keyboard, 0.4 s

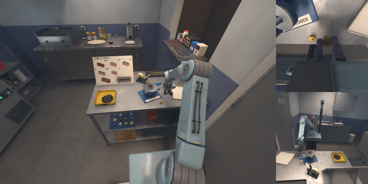R 250 636 637, 0 100 1, 94 0 33, 24. Base. Head -6 44. Camera 1582, 0 70 72, 100 0 0

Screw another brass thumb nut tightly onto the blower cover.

> a8 r37 w9 q45 l1 x6
